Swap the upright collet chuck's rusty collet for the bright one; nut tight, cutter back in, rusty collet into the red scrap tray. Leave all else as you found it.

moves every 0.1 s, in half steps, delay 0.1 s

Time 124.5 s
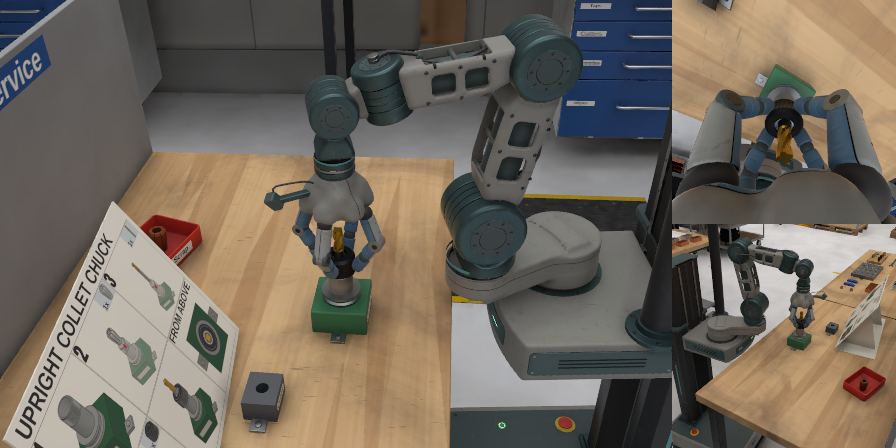C535 R493678478500600500538500593042t500470657i531500656m500531657r469500657e564602487

R501498502500496500500t500513495i480501492m501480492r521501491
R501498502500494500500t500499500i499500500m500499500r499500500
R500500500500492500500t500498500i502500500m500502500r498500500
R502500499501490502500t500496500i504500500m500504500r496500500
R502500499500476500500t500494500i507500500m500507500r493500500
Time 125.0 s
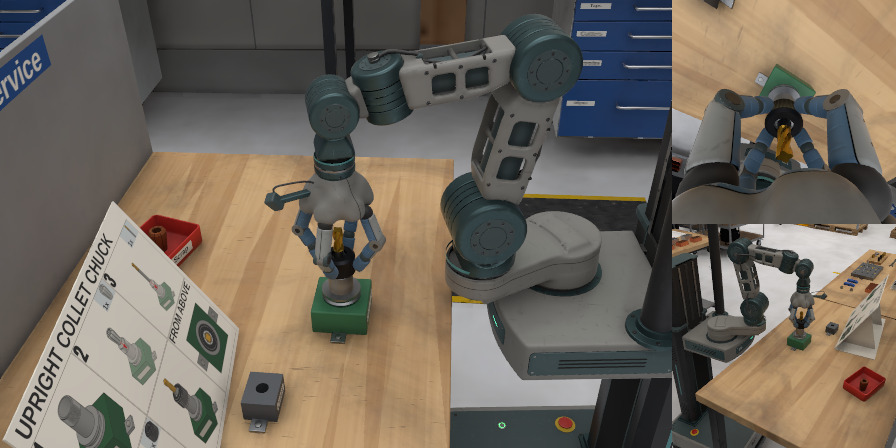C535 R493678478500600500535500594046t500467657i532500657m500533657r467500657e564602487

R500500500500452500500t500493500i508500500m500507500r492500500
R498500501500428500500m500505500r495500500
R500500500500410500500i502500500
R501500502500400500500
R501500502500394500500
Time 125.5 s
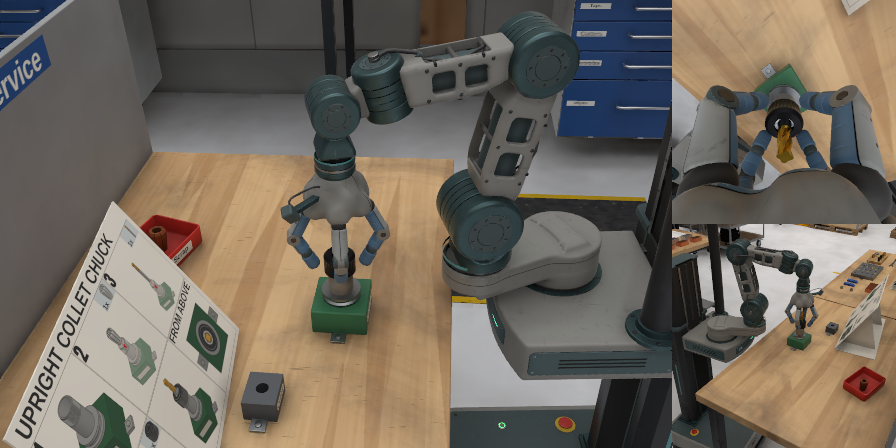C535 R493678477500600499484500599061t500460657i541500657m500540657r460500657e564603491

R500500500500394500500
R500500500500396500500
R500500500500396500500
R500498500500394500500
R498498501500394500500
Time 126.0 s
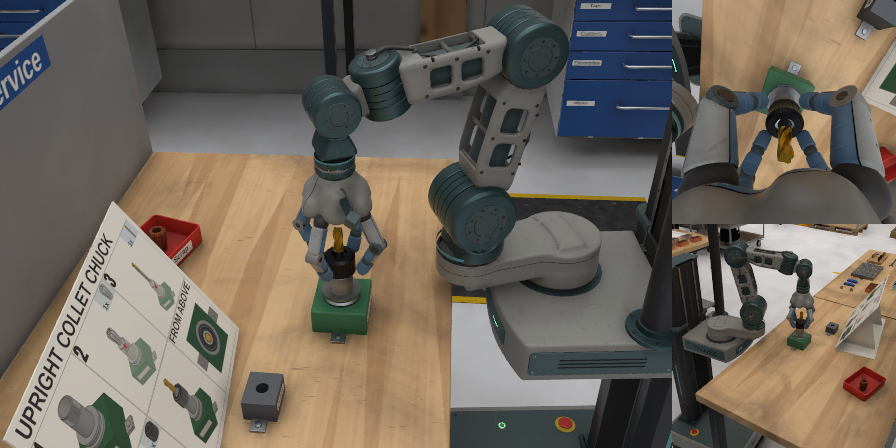C535 R493678478500600499409501542061t500460657i540500657m500540657r460500657e562603499

R498500501500396500500
R500500500500396500500
R500500500501394502500
R500500500501394502500
R500500500502396499500
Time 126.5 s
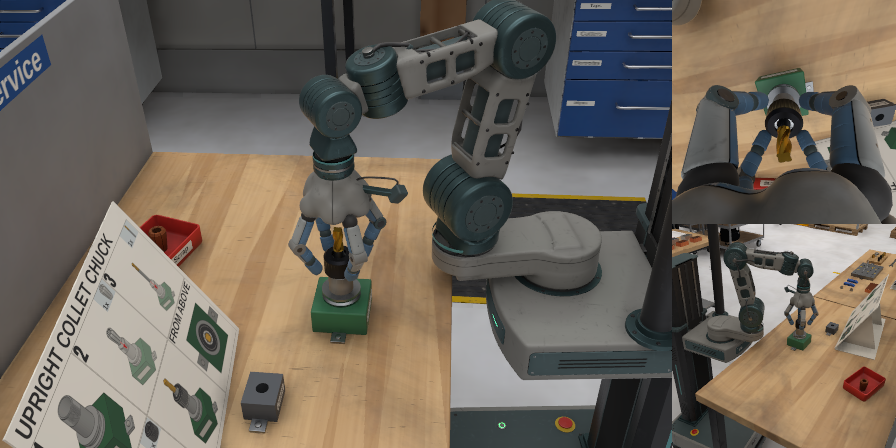C535 R493678478500600500415500447061t500460657i540500657m500540657r460500657e558602507

R500500500502396499500
R500500500500394500500
R500500500500394500500
R500500500500396500500
R500500500500396500500
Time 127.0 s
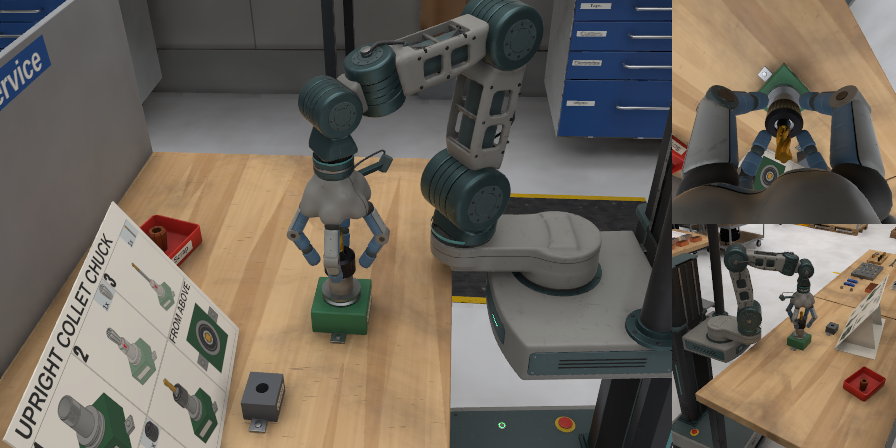C535 R493678478501600500497500400061t500460657i540500657m500540657r460500657e555602512

R500500500501394502500
R500500500501394502500
R502500499500396500500
R500500500500396500500
R500498500500394500500
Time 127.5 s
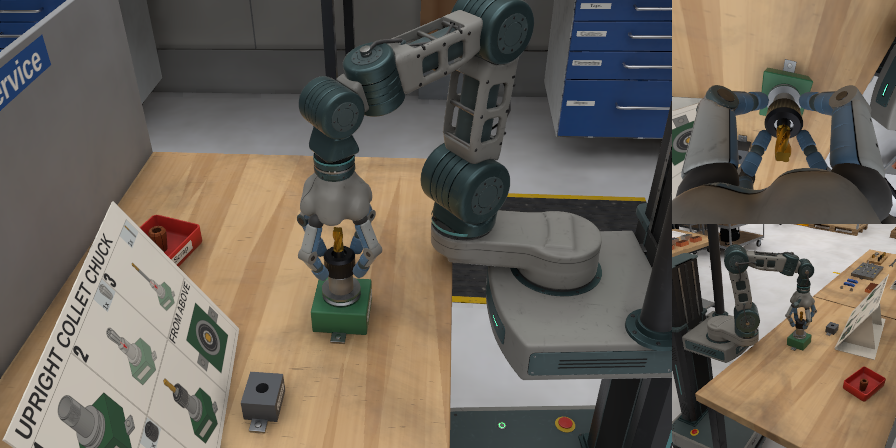C535 R493678478500600500581500442061t500460657i540500657m500540657r460500657e553601517

R500498500501394502500
R500500500501396502500
R501500502500418500500
R500500500500460500500
R500500500
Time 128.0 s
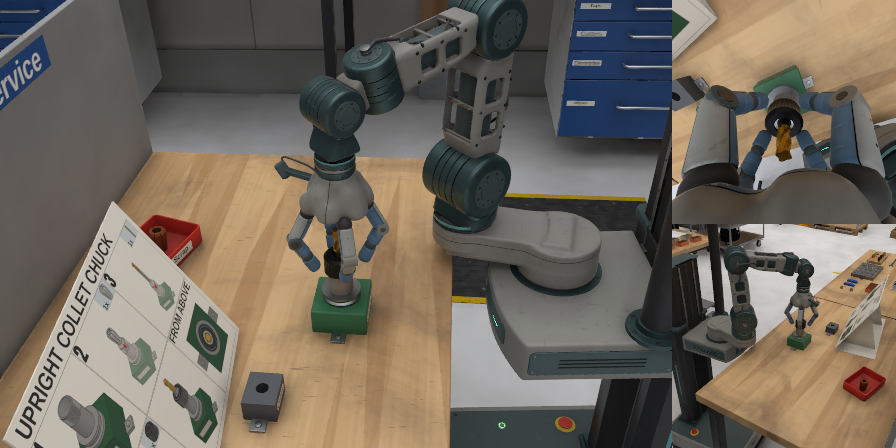C535 R493678478500600500595500530061t500460657i540500657m500540657r460500657e551601519

hold
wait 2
R500500500500500500500
R500502500
hold
hold
